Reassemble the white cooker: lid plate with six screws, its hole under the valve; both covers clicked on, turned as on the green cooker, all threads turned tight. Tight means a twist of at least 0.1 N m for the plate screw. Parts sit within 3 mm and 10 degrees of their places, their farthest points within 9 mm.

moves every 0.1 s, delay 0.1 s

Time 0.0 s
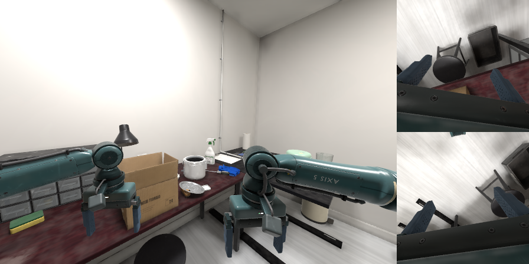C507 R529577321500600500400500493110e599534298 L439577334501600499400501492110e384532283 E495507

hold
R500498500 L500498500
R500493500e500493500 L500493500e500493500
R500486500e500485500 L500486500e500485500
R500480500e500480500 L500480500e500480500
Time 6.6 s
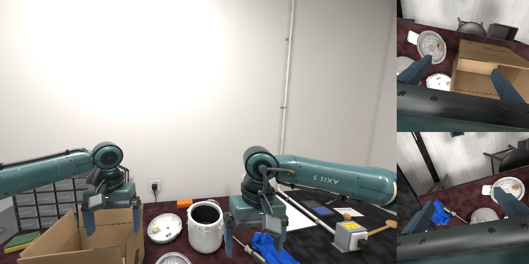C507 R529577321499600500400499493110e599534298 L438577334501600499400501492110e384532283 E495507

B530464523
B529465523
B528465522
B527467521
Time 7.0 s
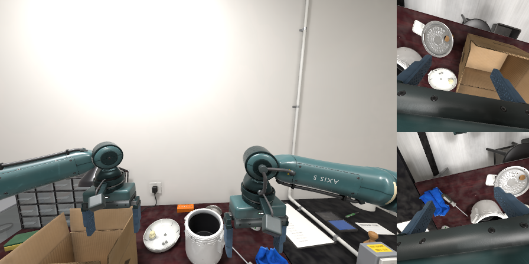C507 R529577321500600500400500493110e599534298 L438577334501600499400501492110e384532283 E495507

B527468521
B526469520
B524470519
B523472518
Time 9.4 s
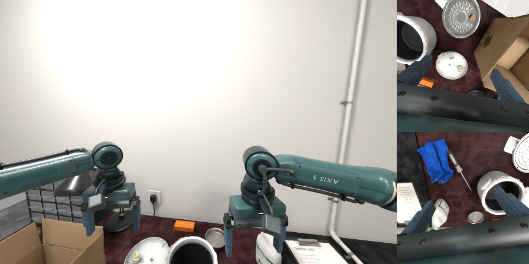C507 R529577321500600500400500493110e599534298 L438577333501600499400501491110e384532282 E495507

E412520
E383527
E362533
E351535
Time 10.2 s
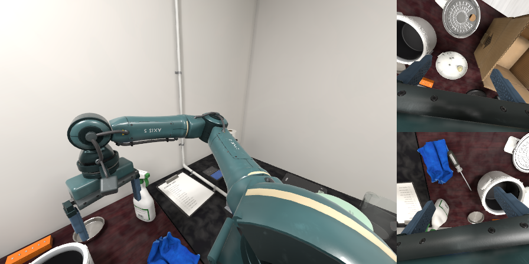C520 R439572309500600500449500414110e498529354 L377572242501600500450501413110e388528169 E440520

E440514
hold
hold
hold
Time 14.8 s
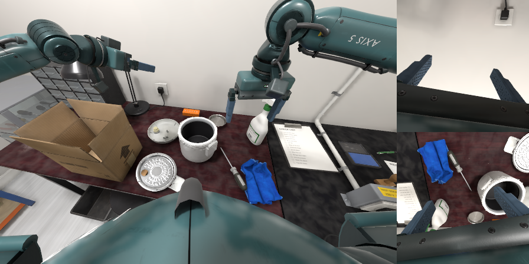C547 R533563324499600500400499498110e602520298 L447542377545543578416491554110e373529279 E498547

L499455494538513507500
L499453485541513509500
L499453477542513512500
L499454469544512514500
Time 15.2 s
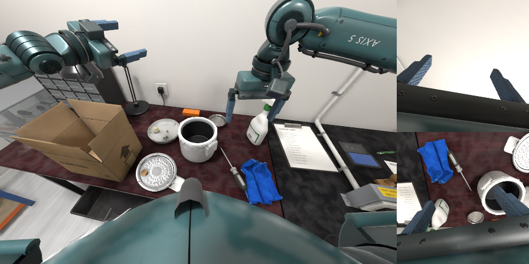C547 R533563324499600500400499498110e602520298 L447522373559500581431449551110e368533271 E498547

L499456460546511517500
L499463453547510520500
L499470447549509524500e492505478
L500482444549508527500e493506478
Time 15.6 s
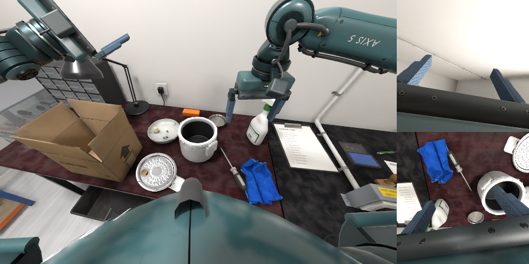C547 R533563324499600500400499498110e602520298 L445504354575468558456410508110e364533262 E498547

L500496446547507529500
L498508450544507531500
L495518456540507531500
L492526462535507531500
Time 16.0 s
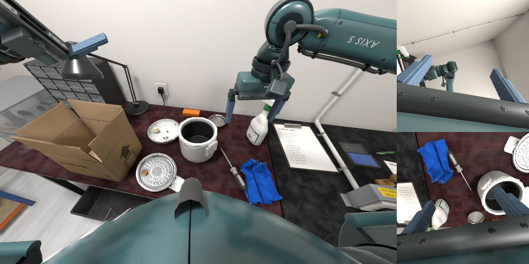C547 R533563324499600500400499498110e602520298 L444504332593476528494416446110e362535252 E498547

L488532468531507532500
L483535474527507531500
L478537478523507530500
L475537482519506529500
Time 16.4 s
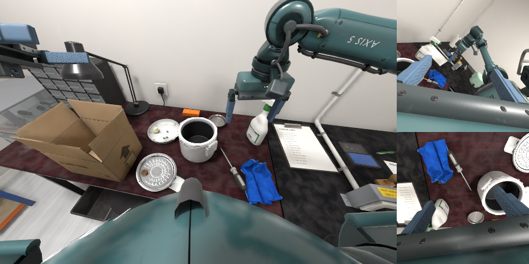C547 R533563324499600500400499498110e602520298 L438518318598511515518452414110e361535244 E498547

L472535485516506528500
L471532487513505525500
L471528488510505523500
L472524490507504521500
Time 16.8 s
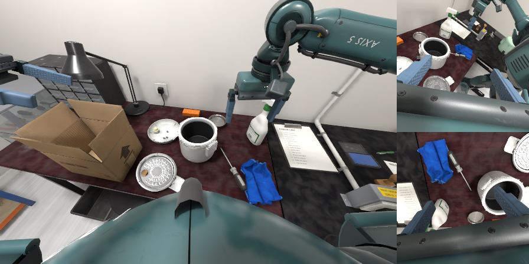C547 R533563324499600500400499498110e602520298 L426533312588545514524483404110e360535237 E498547

L474520492505503518500
L477516492503503515500
L481512493502502512500
L484509495502502510500
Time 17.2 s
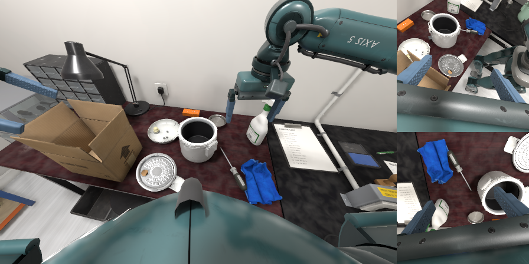C547 R533563324500600500400500498110e602520298 L415541308575565514522497402110e360536233 E498547

L489506497501501507500
L495503498
L498501499500500501500
hold
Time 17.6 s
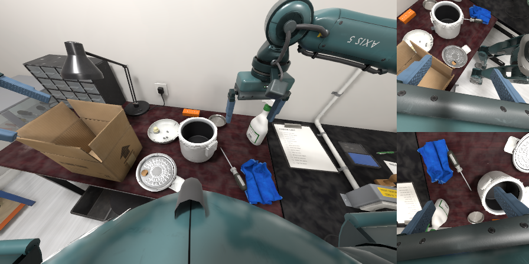C547 R533563324500600500400500498110e602520298 L411544307569571515521500402110e361536232 E498547

hold
R497502500500501500460
R480509497500505501460
R462517495499509503460
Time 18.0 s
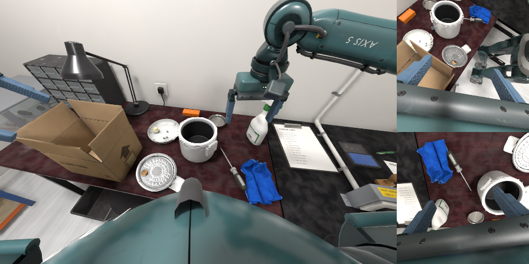C547 R532564324499600500400499499102e602520298 L411544307569571515521500402110e360536232 E498547

R455520494499511504460
R454521494500512504460
R454521494500512503460e467503519 L501500500
R453521495499512503460e464503518
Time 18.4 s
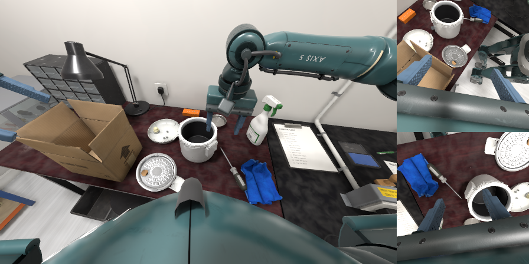C547 R512573321494600500401494516066e590522307 L411544307569571515521500402110e360536232 E498547

R453521495499512504460
R453521494500511504460
R454521494500511504460
R454521494500512504465
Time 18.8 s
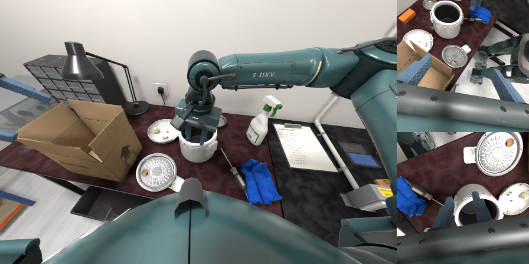C547 R491582319490599500406490533030e574525314 L411544307569571515521500402110e360536232 E498547

R454521495500512504500
R453521495500512504500
R453520495500512504500
R454520494500511504500
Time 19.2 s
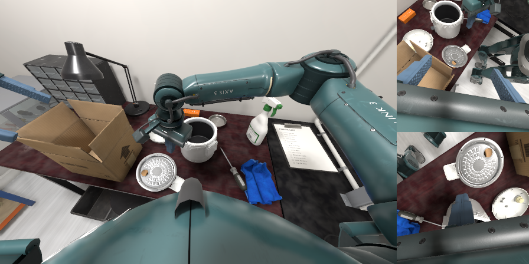C547 R471592317485599502414486550000e556530318 L411544307569571515521500402110e361536232 E498547

R455522495500511504500
R457525496499512504500
R463531499500513505500
R471539502501513505500
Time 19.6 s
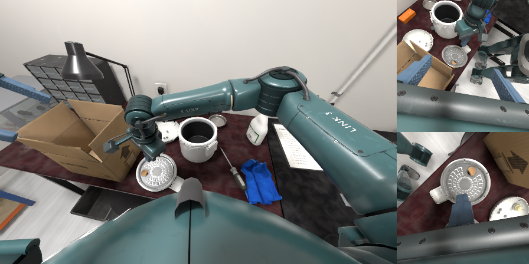C547 R452602315480598504425482564000e538537317 L411544307569571515521500402110e361536232 E498547

R479545504501512504500
R486544506501511503500
R493527504501507502500
R499510502
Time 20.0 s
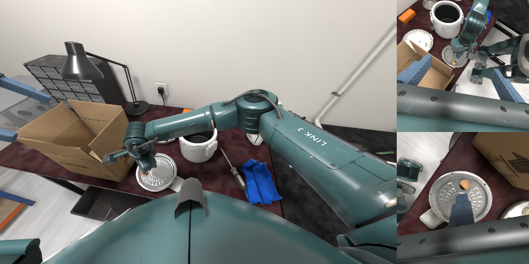C547 R443620317476597509438478576000e529548314 L411544307569571515521500402110e361536232 E498547

hold
hold
hold
hold
R494515503501500501500
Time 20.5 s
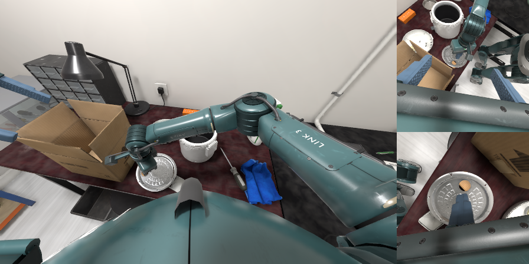C547 R443621317476597509439477576000e529549314 L411544307569571515521500402110e361536232 E498547

R489528505501501502500
R490526504500501502500
R494517503
R496511501
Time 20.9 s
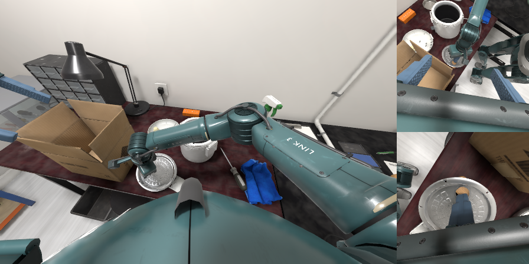C547 R440630319474596510440476577000e526554311 L411544307569571515521500402110e361536232 E498547

R497509501
hold
R500502500
R500500500
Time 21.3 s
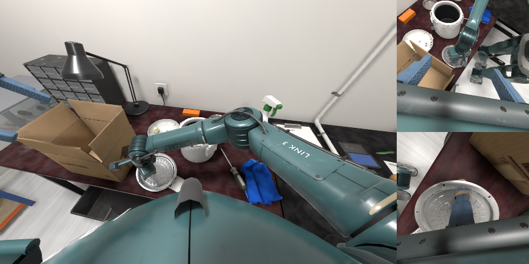C547 R439634319474596510440476577000e524557310 L411544307569571515521500402110e361536232 E498547

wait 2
R500502500
R499503500
R498504500
R499505501
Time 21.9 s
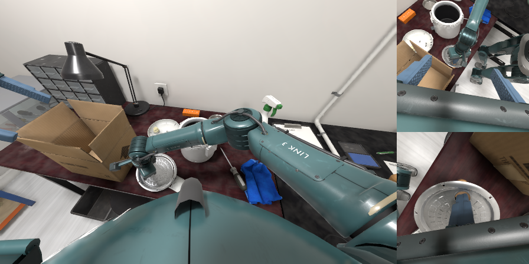C547 R439634319474596510441476577000e524557310 L411544307569571515521500402110e361536232 E498547

R499505501
R500500500
hold
hold
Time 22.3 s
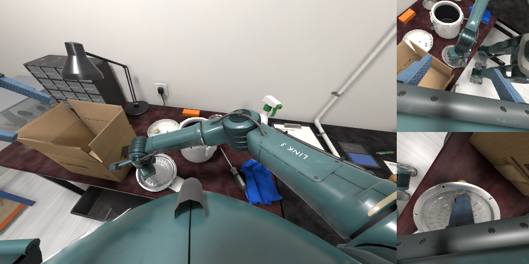C547 R438635319474596510440476577000e523558309 L411544307569571515521500402110e361536232 E498547

hold
hold
hold
R504501499
R507502498
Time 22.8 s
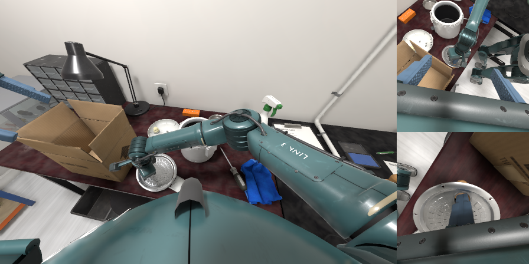C547 R438635319474596510441476577000e523558310 L411544307569571515521500402110e361536232 E498547

R508503498
R507503498
R507503498
R507504498
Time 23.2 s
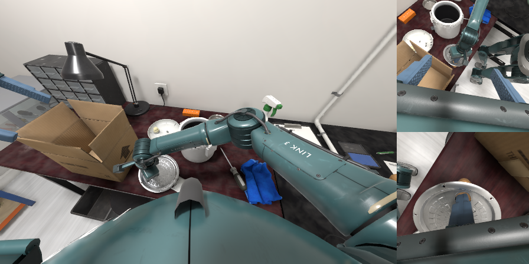C547 R442635318473596510441475576000e526558311 L411544307569571515521500402110e361536232 E498547

R505504499
hold
hold
hold
R501506501
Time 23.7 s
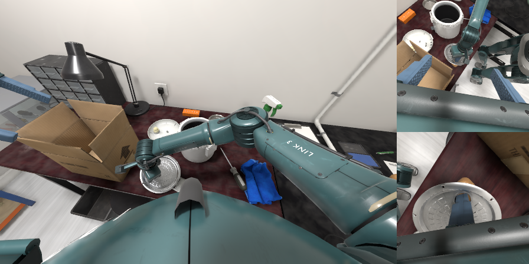C547 R443635318473596511441475576000e528558312 L411544307569571515521500402110e360536232 E498547

R501509501
R500500500500500500500
R502500500500500499500
hold
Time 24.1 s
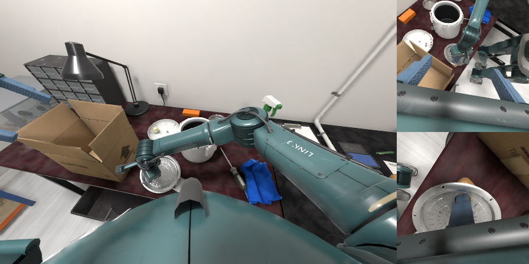C547 R443635318472595511441474576000e528558312 L411544307569571515521500402110e360536232 E498547

hold
hold
hold
hold
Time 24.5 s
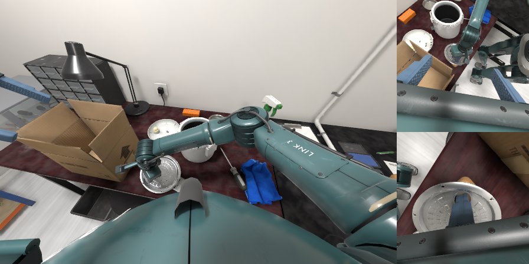C547 R443635318473596511441475576000e528558312 L411544307569571515521500402110e361536232 E498547

R500500500500500500513
hold
hold
hold
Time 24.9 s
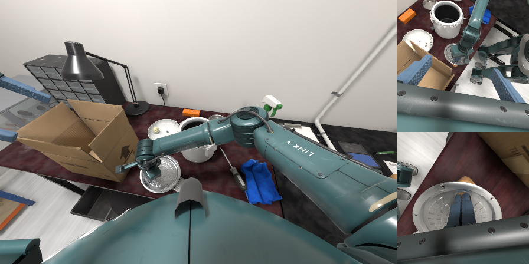C547 R443636318473596511441475576004e528558312 L411544307569571515521500402110e361536232 E498547

hold
hold
hold
hold
hold
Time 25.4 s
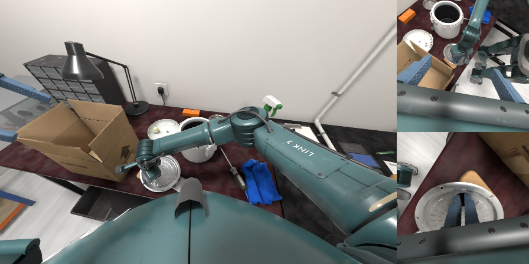C547 R443636318473596511441475576008e528558312 L411544307569571515521500402110e361536232 E498547

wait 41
R501499499
R501496499
R502492500
R502487499
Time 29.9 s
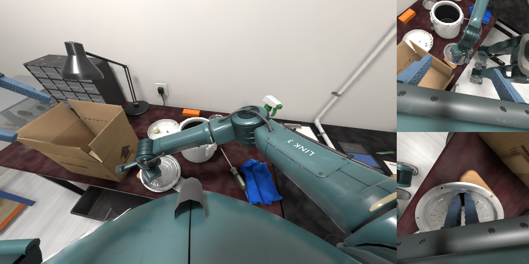C547 R443634317473596511441475576008e529557312 L411544307569571515521500402110e361536232 E498547

R502483499
R502478499500500499500
R502476500
R501483500
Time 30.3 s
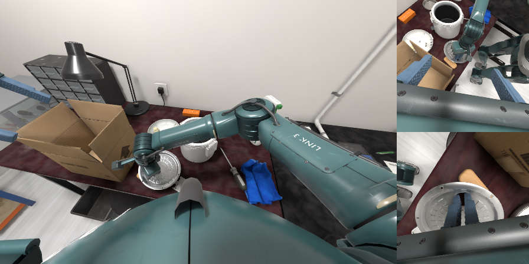C547 R444626317473596511440475576008e530553313 L411544307569571515521500402110e361536232 E498547

hold
hold
hold
R503488502499508499500
R506476505498516499500
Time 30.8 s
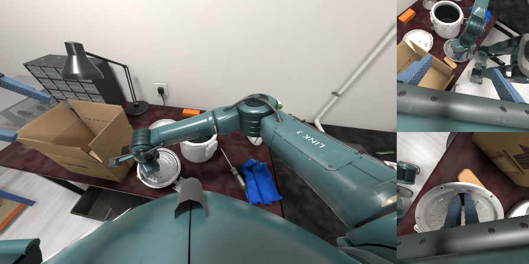C547 R445623317474596511440475576008e531550314 L411544307569571515521500402110e361536232 E498547

R508472506498519498500
R508473506498519498500
R508472506498519498500
R507472506498518498500
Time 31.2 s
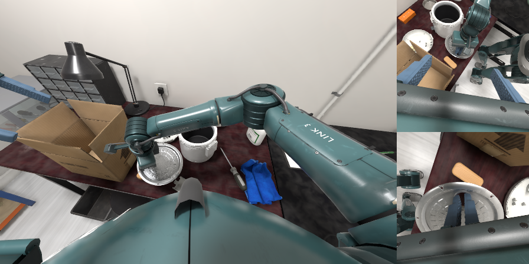C547 R448612319479597514462479590008e532544315 L411544307569571515521500402110e361536232 E498547

R507473506499518498500
R508473506499519498500
R509474506498519498500
R509476507498519498500
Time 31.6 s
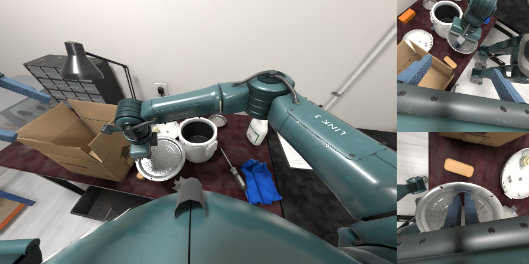C547 R451600322486598516488482598008e533537316 L411544307569571515521500402110e361536232 E498547

R511479508498519498500
R514484510498518498500
R516490513498518499500
R518495515497519500500
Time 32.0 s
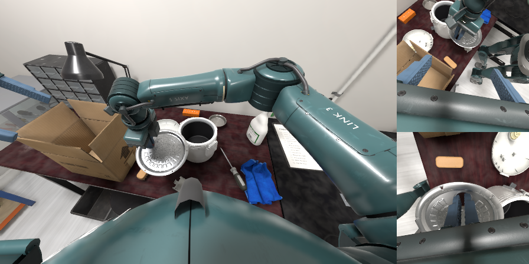C547 R456591325493598516516485598008e534532316 L411544307569571515521500402110e361536232 E498547

R520499516497519501500
R523502517497518501500
R523504517497518500500
R522504517498518500500
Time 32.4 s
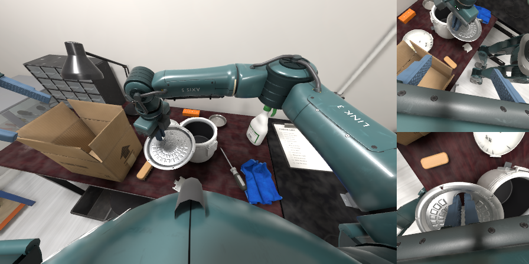C547 R465590332496599513543490590008e541532317 L411544307569571515521500402110e361536232 E498547

R522504518498519501500
R523504518498519501500
R523503518497519500500
R523503518497519500500
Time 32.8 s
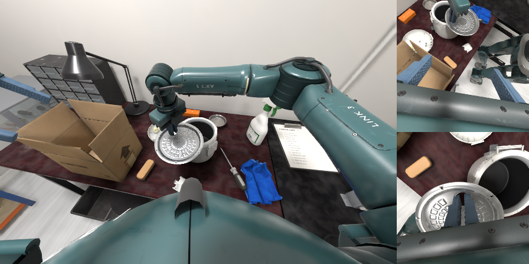C547 R475592340499599511567493574008e548534318 L411544307569571515521500402110e361536232 E498547

R523504518497519501500
R523504518498518501500
R522504518498518500500
R522503518497519500500
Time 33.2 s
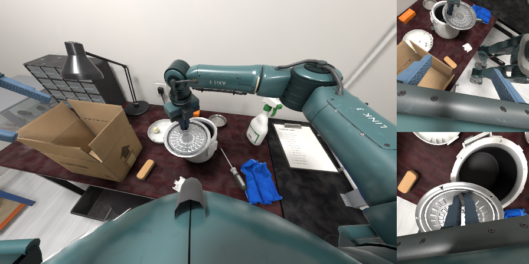C547 R485593347500600506585497553008e555535318 L411544307569571515521500402110e360536232 E498547

R523503517497519501500
R522503517498518501500
R522504518498518501500
R520504517497517500500
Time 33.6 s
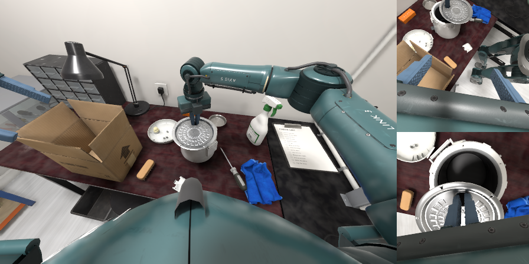C547 R495595355500600502596499527008e560536318 L411544307569571515521500402110e360536232 E498547

R513502510498511500500
R504500503
hold
hold
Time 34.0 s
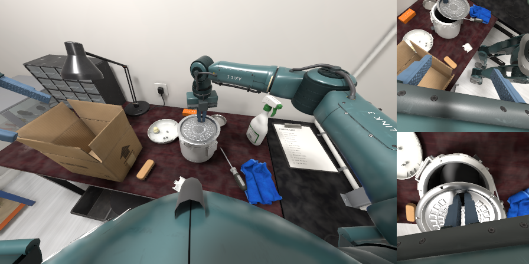C547 R501596359500600500599500510008e563537318 L411544307569571515521500402110e361536232 E498547

R499507509
R498514517
R497517519
R497515517
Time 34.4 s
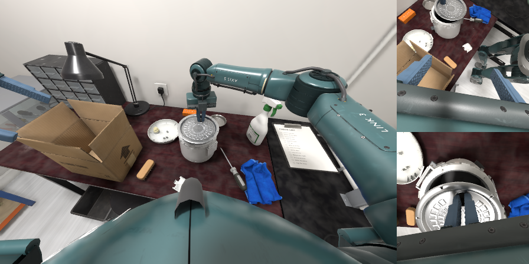C547 R500600364500600500599500511008e560539318 L411544307569571515521500402110e361536232 E498547

R498513511501500500500
R499510505
R500509502
R500507500
